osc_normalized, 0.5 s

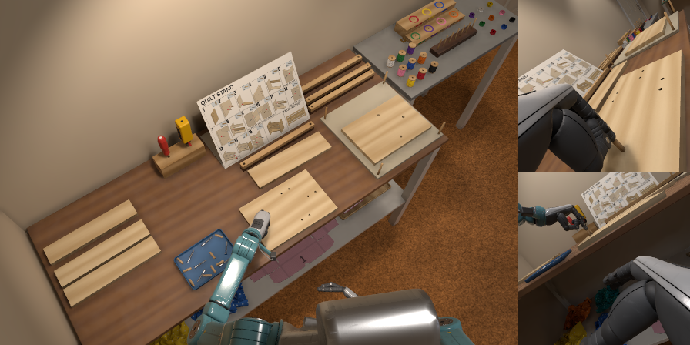R 306 51 768, -39 88 -26, 91 41 0, 96, tips 15 -12 123, 21 104 125, 4 107 125. L 519 295 875, 32 -11 -94, -94 5 -33, 0, tips 21 -44 80, 17 -47 124, 6 -44 74. Base. Camera -153 168 2397, 50 11 -86, 18 -98 -2

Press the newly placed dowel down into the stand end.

[0.000, 0.000, 0.000, 0.000, 0.000, 0.000, -0.99, 0.000, 0.000, 0.000, 0.000, 0.000, 0.000, 0.000, 0.000, 0.000, 0.006, 0.012, -0.060, 0.000, 0.000, 0.000, 1.00, 0.000, 0.000, 0.000, 0.000, 0.000, 0.000, 0.000, 0.000, 0.000, 0.000, 0.000, 0.000]
